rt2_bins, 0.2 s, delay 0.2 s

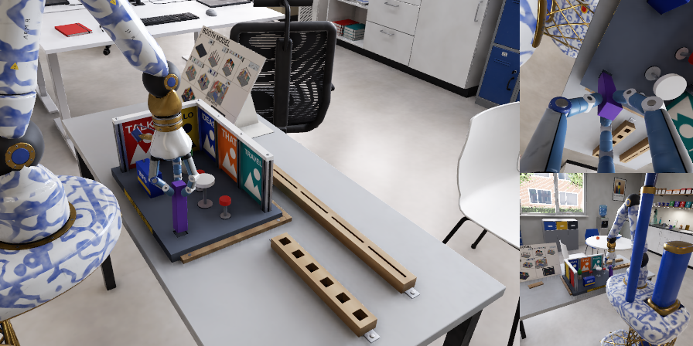R 356 -2 142, 1 -9 -100, 100 1 1, 21, tips 0 -15 144, 18 9 145, -18 10 145. Base. Camera 42 -822 735, 46 71 -54, 85 -53 2

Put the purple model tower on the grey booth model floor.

0 128 128 127 128 128 128 244 128 128 128 128 128 128 128 128 128 128 128 128
